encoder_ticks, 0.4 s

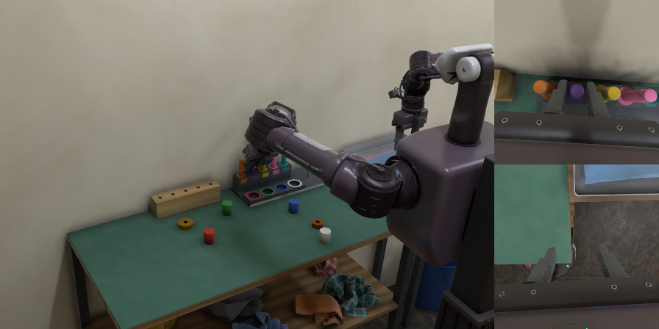R joints 135 45 -128 107 -78 27 137, 469 -250 192, 0 0 -100, 12 -99 0, 60. L joints 102 26 -118 74 -49 -11 142, 714 171 91, 57 3 -82, 5 -100 0, 28. Torso joints 664. Base. Camera -765 1017 1038, 76 -43 -49, -47 -88 4
3586,2565,588,3268,1162,2357,3609,60,3214,2347,703,2892,1486,1924,3660,28,664,0,0,2048

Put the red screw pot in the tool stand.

3586,2565,588,3268,1162,2357,3609,60,3218,2350,706,2898,1481,1924,3662,28,664,0,0,2048
